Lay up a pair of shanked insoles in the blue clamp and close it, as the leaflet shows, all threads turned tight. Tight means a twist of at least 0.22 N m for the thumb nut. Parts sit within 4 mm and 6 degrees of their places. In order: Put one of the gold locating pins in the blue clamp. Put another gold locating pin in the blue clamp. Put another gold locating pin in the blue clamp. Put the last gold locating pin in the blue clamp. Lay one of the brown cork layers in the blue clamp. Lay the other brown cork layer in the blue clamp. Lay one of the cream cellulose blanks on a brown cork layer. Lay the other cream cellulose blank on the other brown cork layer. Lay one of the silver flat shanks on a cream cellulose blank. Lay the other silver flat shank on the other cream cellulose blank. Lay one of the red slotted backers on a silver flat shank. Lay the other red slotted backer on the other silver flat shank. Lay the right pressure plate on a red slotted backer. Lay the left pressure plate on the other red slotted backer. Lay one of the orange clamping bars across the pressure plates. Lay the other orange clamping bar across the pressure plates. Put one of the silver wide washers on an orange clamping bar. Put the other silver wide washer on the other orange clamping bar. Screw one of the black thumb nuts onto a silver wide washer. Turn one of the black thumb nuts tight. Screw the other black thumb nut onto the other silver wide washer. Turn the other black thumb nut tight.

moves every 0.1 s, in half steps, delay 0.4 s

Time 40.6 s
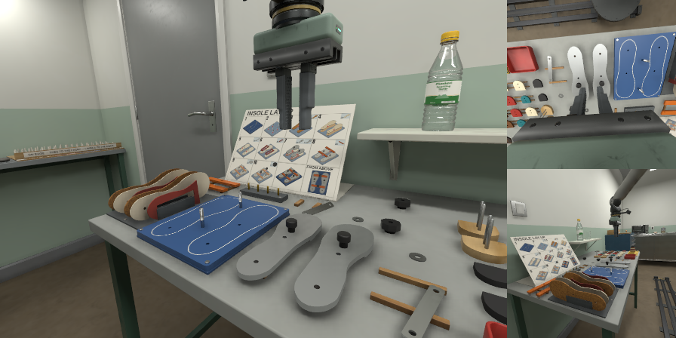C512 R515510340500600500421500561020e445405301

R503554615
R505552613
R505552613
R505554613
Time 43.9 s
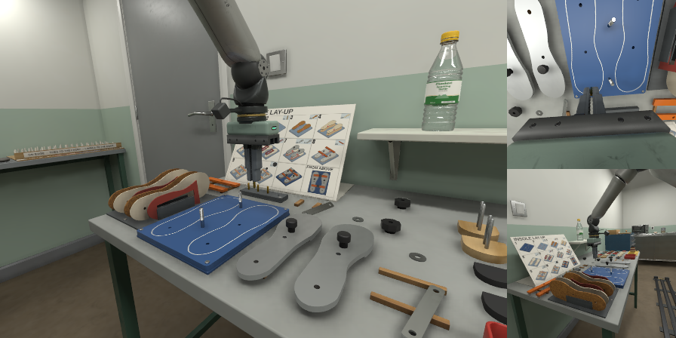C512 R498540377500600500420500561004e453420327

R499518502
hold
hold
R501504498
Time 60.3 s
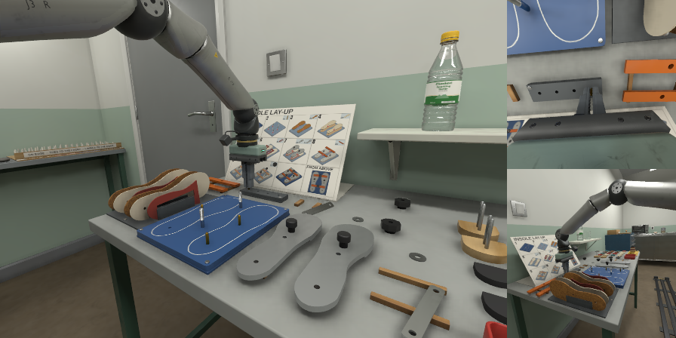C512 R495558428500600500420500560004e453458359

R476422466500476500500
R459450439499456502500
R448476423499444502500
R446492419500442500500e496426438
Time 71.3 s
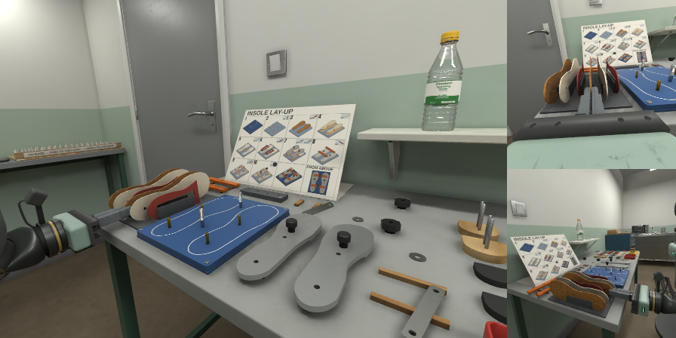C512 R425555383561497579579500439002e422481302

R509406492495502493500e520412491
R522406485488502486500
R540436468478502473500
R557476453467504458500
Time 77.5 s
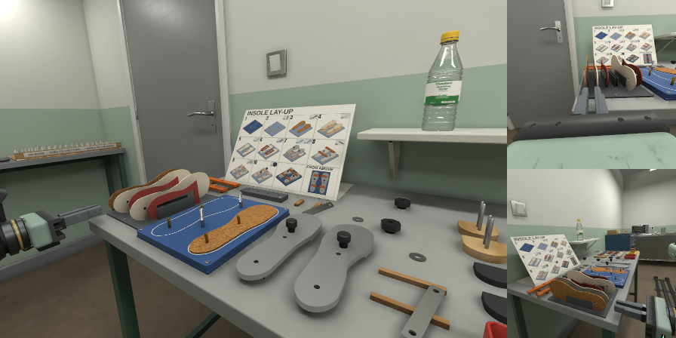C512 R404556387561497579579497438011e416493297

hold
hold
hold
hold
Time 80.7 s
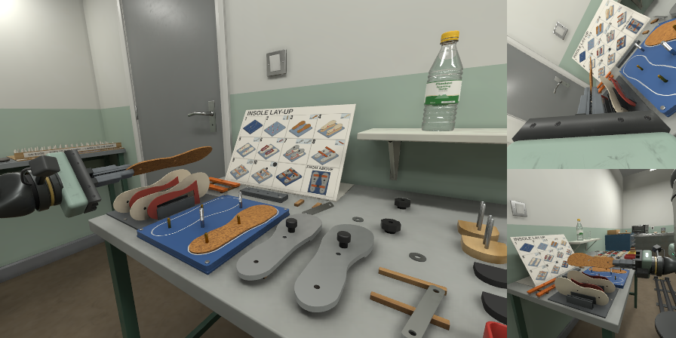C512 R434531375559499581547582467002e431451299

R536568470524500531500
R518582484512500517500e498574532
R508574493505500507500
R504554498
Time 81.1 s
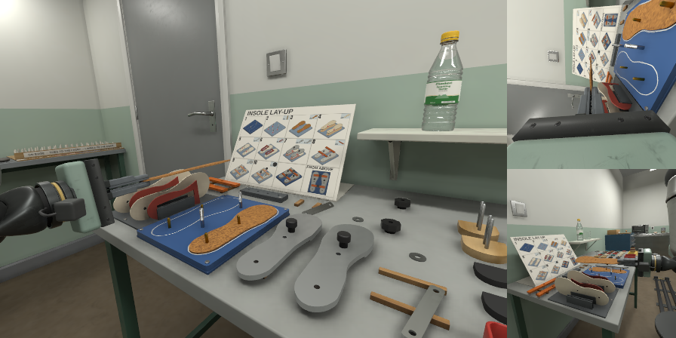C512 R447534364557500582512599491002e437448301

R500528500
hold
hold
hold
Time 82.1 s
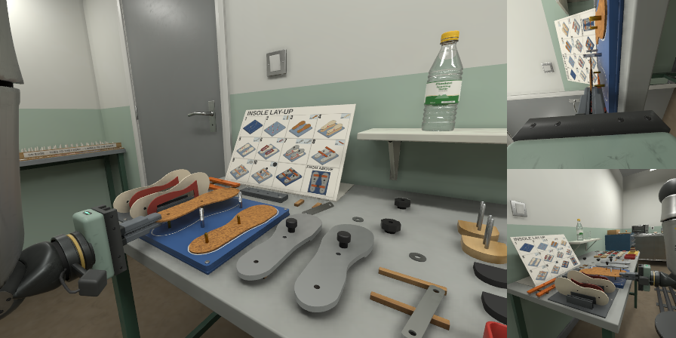C512 R451552361557500582500600500002e436464307

R500510500493500505500
hold
hold
hold
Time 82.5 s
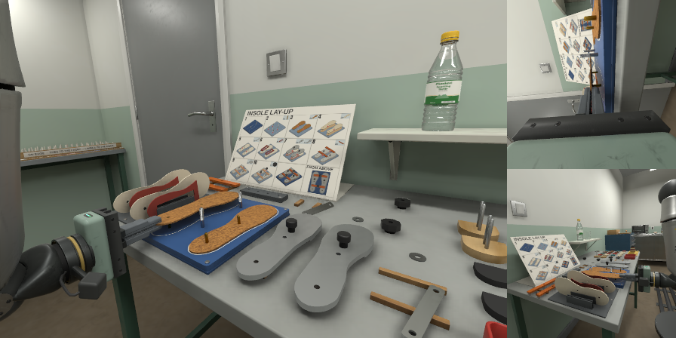C512 R451554361557502582499600499002e436465308

hold
R500500500500500500510
R500500500500500500509
hold
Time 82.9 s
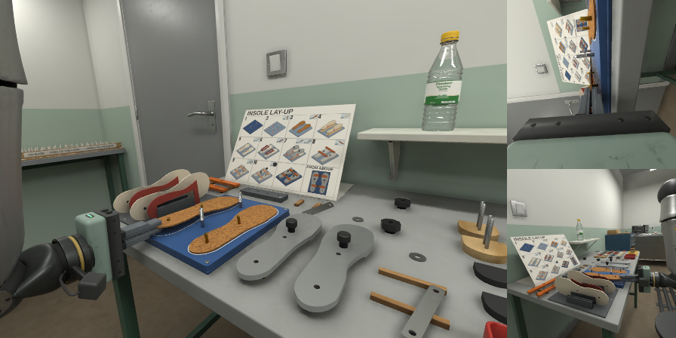C512 R451555361557505582496600496002e437464308

hold
R497500495
R490500484
R478500473498500499500
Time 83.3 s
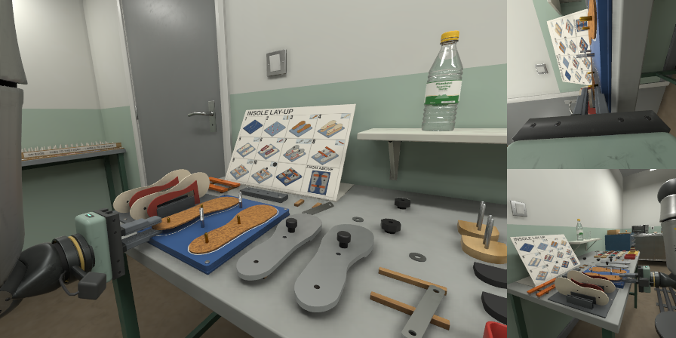C512 R451555361557505582496600496011e437464308

R469500465497500495500
R466500476488500483500
R466502498476500463500
R468500515467500451500
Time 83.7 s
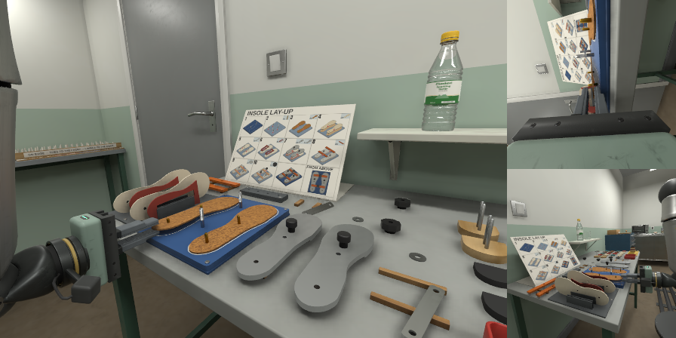C512 R449555359557506582497600496011e437464307

R468500521465500447500
R471500523465500447500e479516491
R473502525464502446500e485514493
R471502523464502446500
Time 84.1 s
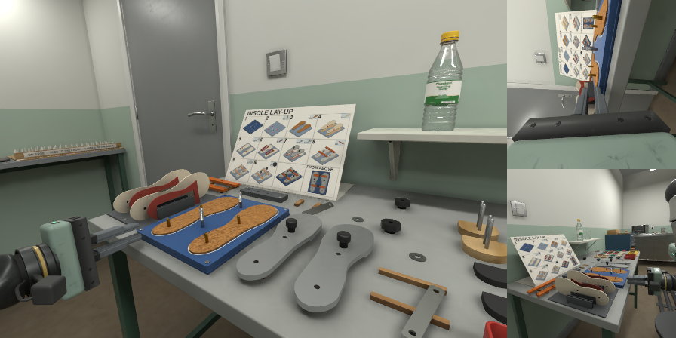C512 R442556356558505581516597483011e431465305

R470500522465500447500
R471500523464500449500
R471500523464500449500
R470500525465500447500
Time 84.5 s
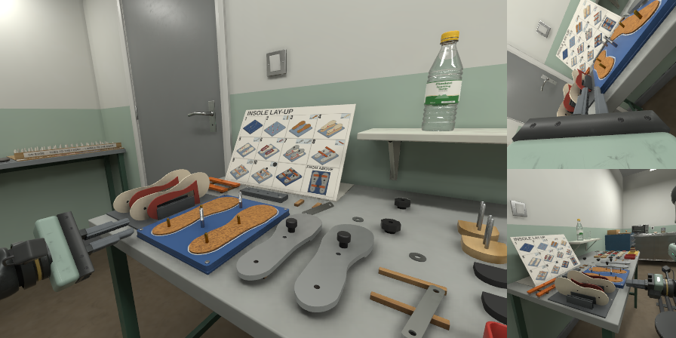C512 R435556361560502580552575459011e426468302

R472500526465500447500
R485502532469500455500
R506500543479500468500e510516510
R521500547488500483500
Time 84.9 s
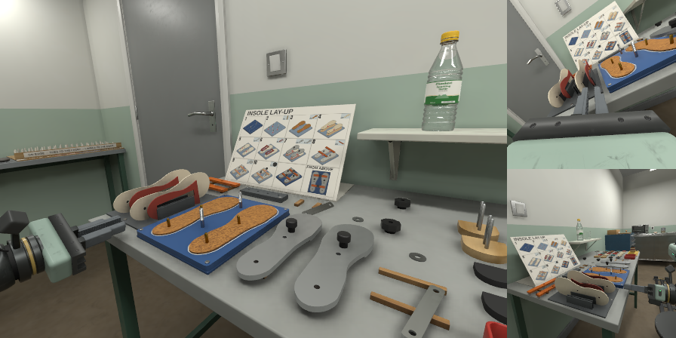C512 R429556366561499579574536443011e421472300

R526500541
R520498526
R510500513
hold
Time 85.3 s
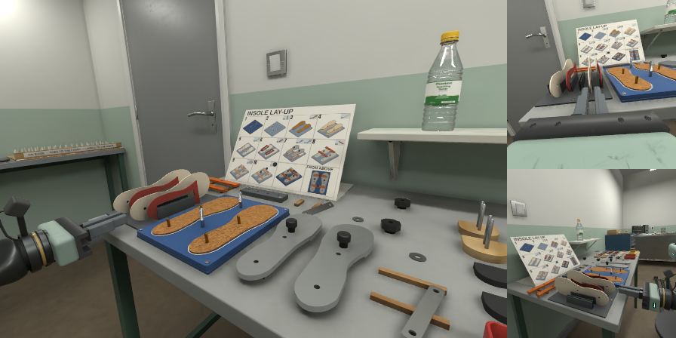C512 R428556374561497579579502439011e420476299

hold
hold
R500500500500500500489
hold
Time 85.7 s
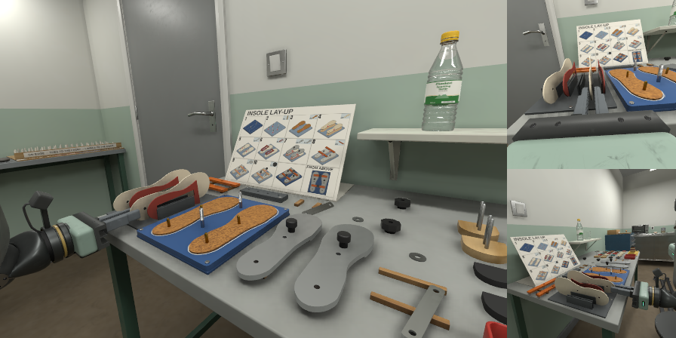C512 R431556379561497579579500439011e423477302

hold
R501500498
R500488500
R500466500
R500442500
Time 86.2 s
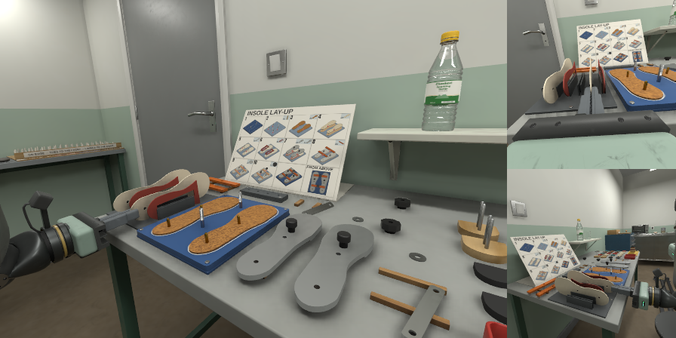C512 R431556379561497579579500439001e422477302

R498422499
R504408495497500495500
R514404488492500488500e522410482
R529426477480502477500
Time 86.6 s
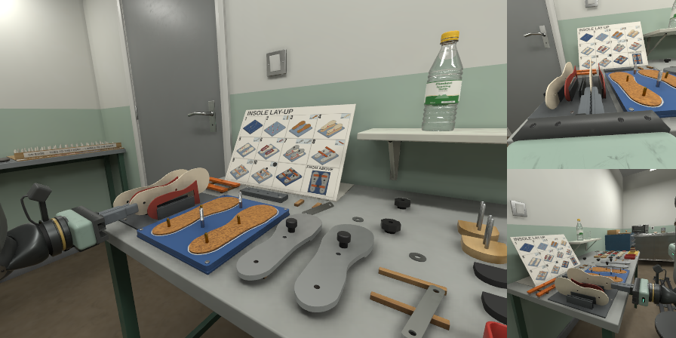C512 R431551379561497579580500439001e423474301

R545464462470502464500
R556494452465502454500
R558506452462504452500
R558506452460504453500
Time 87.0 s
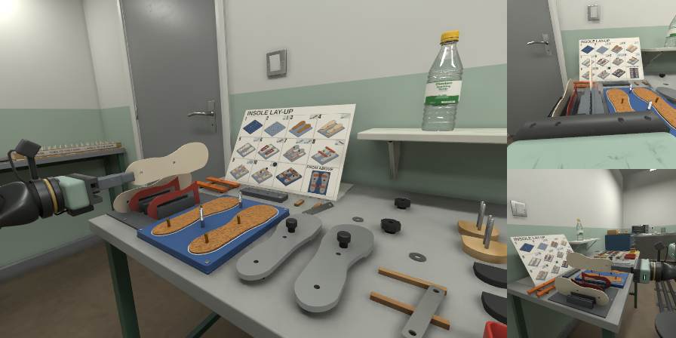C512 R433531377560497580579492440001e426456298

R560506450460504453500
R560504450462504452500
R558506452462504452500
R557506451460504453500
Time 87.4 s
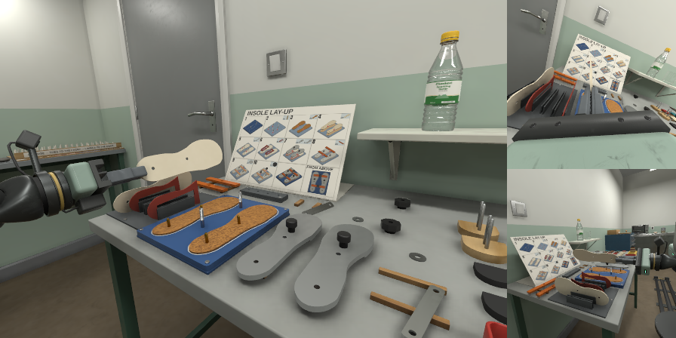C512 R445530367561499579568450447001e428447295

R558506449460504453500
R558514452460504453500
R558528452460504453500
R548550459469504462500
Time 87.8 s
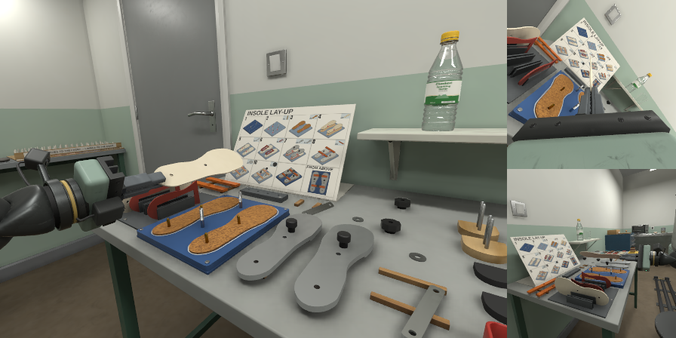C512 R458531356563500578542416466001e429443293

R531574474481502475500e486576534
R516582487490502487500
R507570495
R501546498498500499500
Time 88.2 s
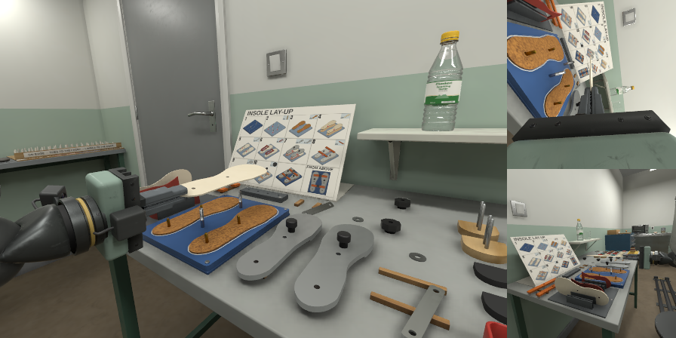C512 R471536345565500576509401493001e428444293

R500520500
hold
hold
R499504502500500503500
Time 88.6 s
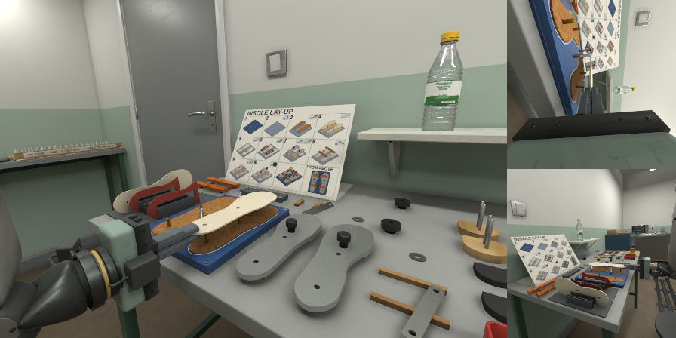C512 R474551343566500576500400500001e425460299

R499510502
R500510500498500503500
R502508501496500505500
R502506501495500503500
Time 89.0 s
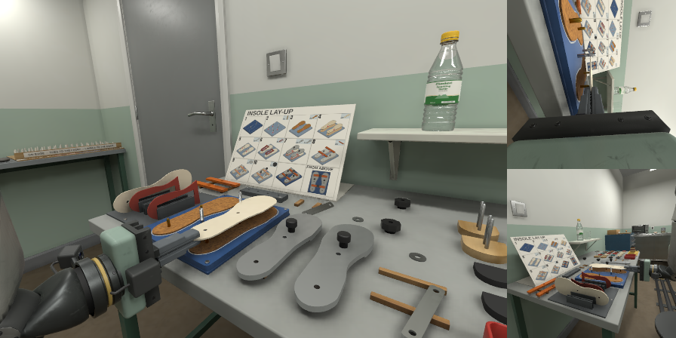C512 R474553343565500576500400500001e425463300

R502504501495500503500
hold
R500500500499500502500
hold
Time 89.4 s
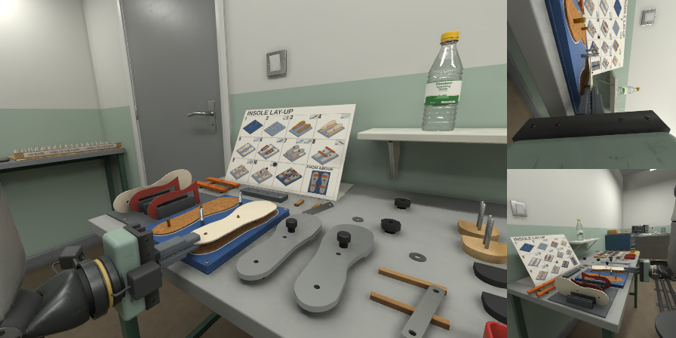C512 R474555343565503576503400502001e425463300

hold
R500500500500500500510
hold
R500502500
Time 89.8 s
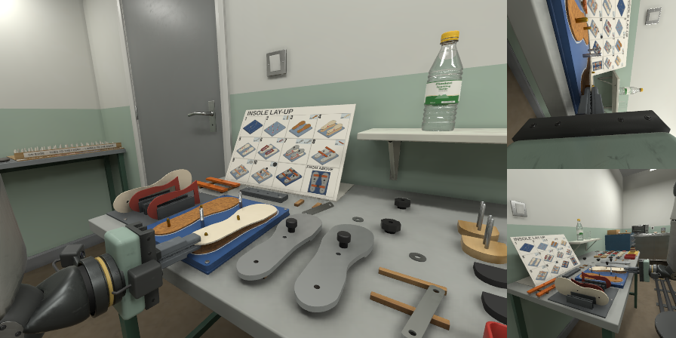C512 R474555343565506576504400504001e426462300

hold
R498502499
R492502491
R485504480
R477504471
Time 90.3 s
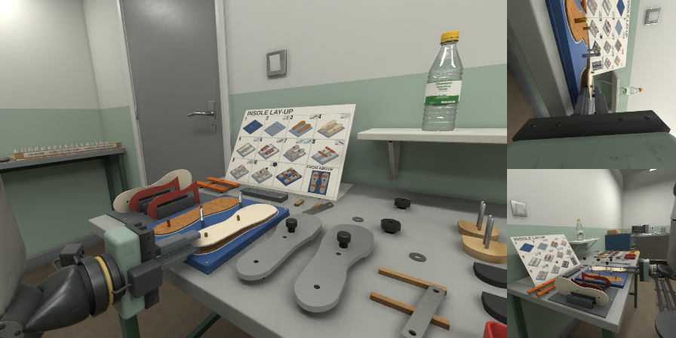C512 R474555343565505576504400504011e426461300

R468504472501500506500
R447502496514498518500
R429500525528498532500
R422502548536500539500
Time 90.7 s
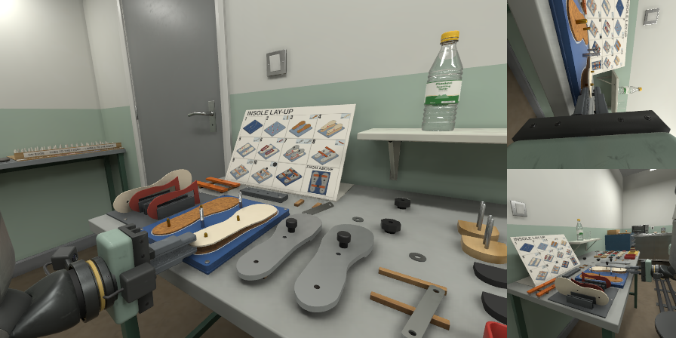C512 R472555341565505575504400504010e425462299

R420502559538500543500
R420500562539498544500
R420500562539498544500
R420500562539498544500
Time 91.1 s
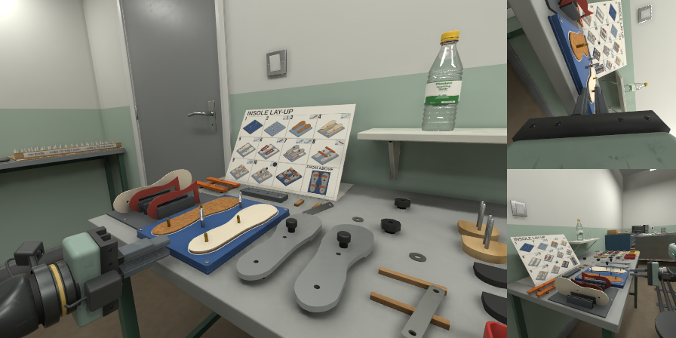C512 R459555342564506577521403490011e422461297

R423500562539498544500e495534506
R422500560539498541500e495538506
R423502562538498543500
R420500562539498544500
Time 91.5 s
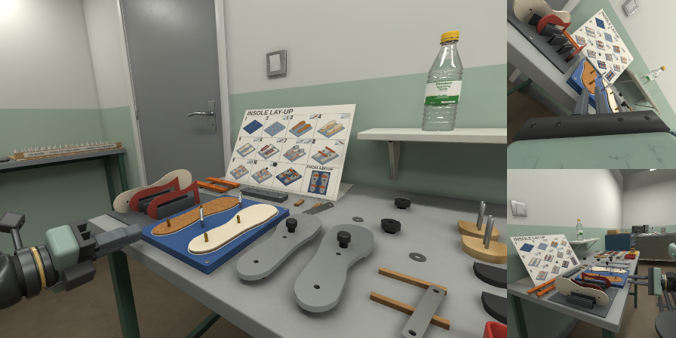C512 R442555356562504578551422463011e420464296

R422500563539498544500
R425502563538498543500
R433502562536498539500
R468502559525498527500
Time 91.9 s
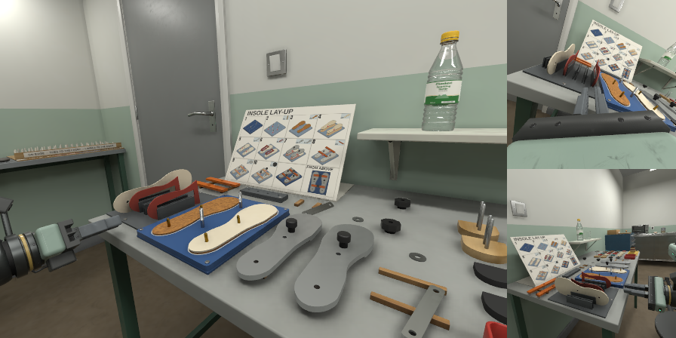C512 R424555369561500579572457445011e418472297

R508502555511498511500
R525502545
R522500533500498500500
R514500518
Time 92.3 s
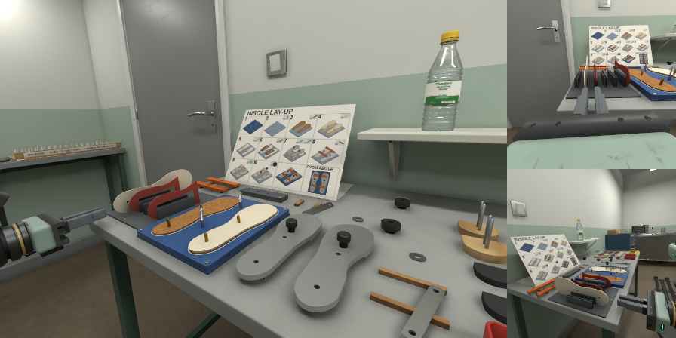C512 R409556384561497579579498439011e416488297

hold
hold
hold
R500500500500500500489
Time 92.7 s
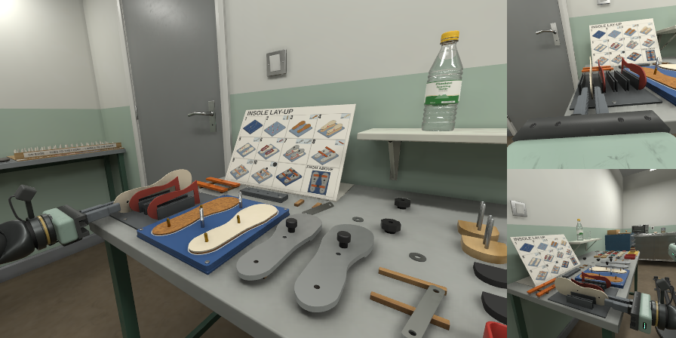C512 R414556391561497579579501439011e418491299

hold
hold
hold
R500496500
R500478500
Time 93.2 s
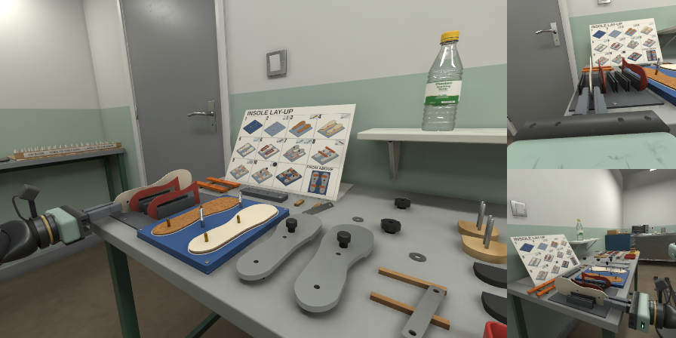C512 R414556392561497580580500439002e419491299

R500454500e506456505
R500430500e510432503
R501416498
R508406493505500507500
R517410485512500517500
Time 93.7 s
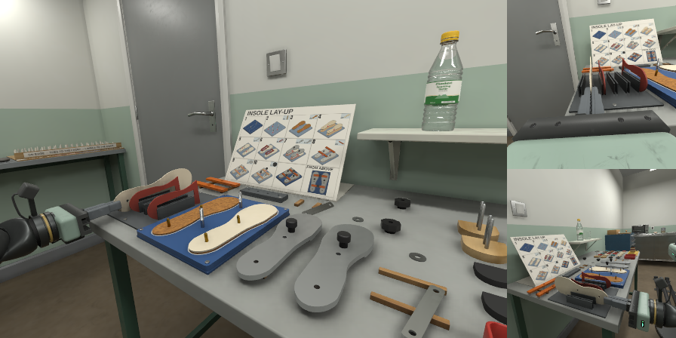C512 R414554392561497580580500439001e419489299

R534444473522500533500
R545482462531498545500
R551500458536498549500e526458503
R549504457537498550500e526466505
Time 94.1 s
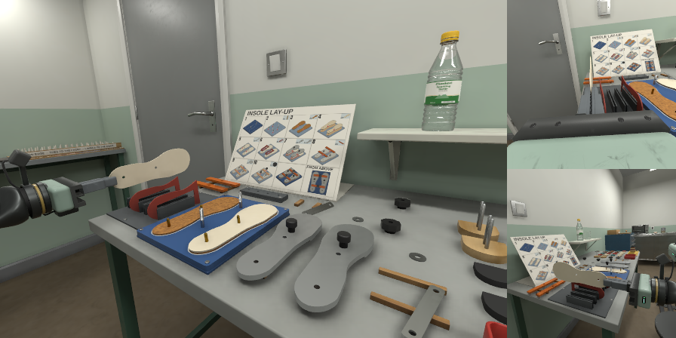C512 R414536391560497580580503440001e420472299

R548506459536500551500
R548506459536500551500
R551506458537498550500
R551506458537498550500
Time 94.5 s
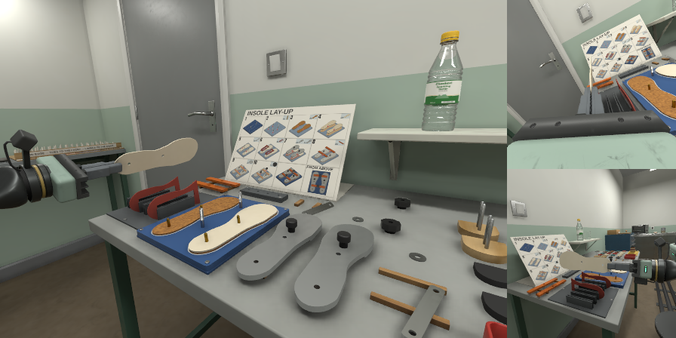C512 R423529384560499580574539446001e425457298

R549506457534498550500
R549510457534500550500
R548522459536500551500e529500515
R547538460536498549500
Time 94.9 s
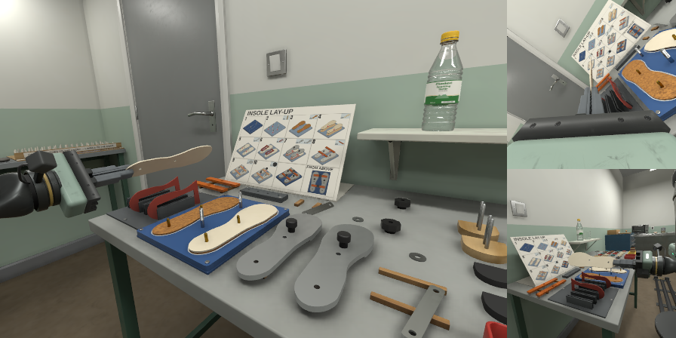C512 R434531374559499581552577463001e431450299

R535562472525498535500
R519578482514500521500
R511576493507500511500
R504558498
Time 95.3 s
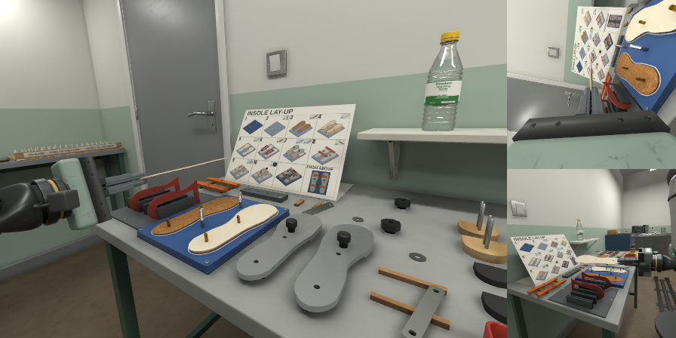C512 R445533365558500582518597487001e436448300

R500532500
R500510500
hold
hold
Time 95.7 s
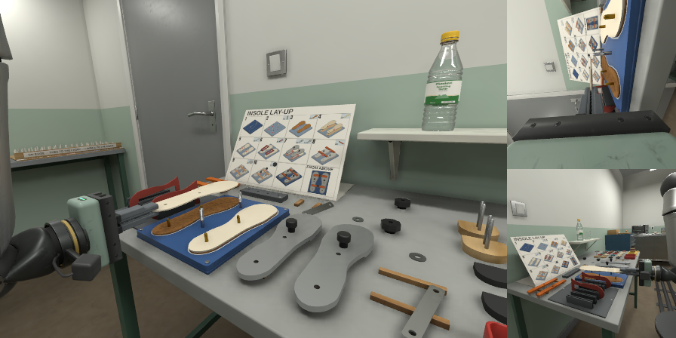C512 R451548361557500582500600500001e436460306

R500504500498502499500
R500508500
R500510500497500500500
R500508500496500502500
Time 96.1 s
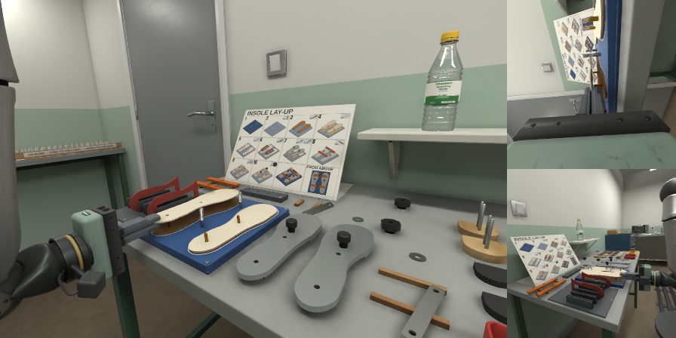C512 R451552361556500583499600500001e436464307

R502506501495500503500
R500504503495500503500
hold
R500500500499500502500
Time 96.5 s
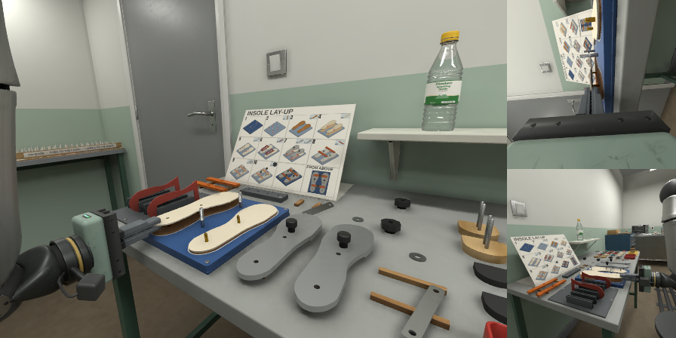C512 R451554360557502582499600498001e436465307

hold
hold
hold
R498500499500500500510
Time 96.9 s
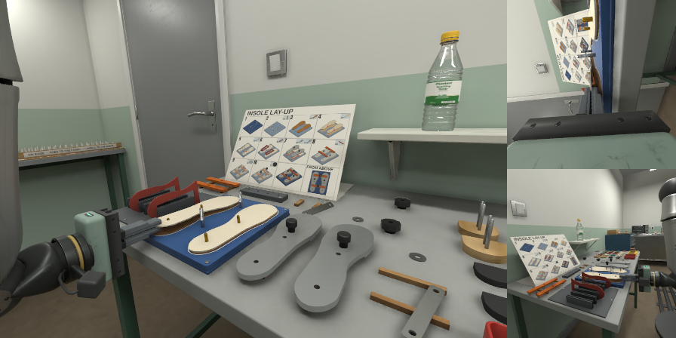C512 R451555361557505582497600495001e437463307

hold
R500500500
hold
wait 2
R498502499
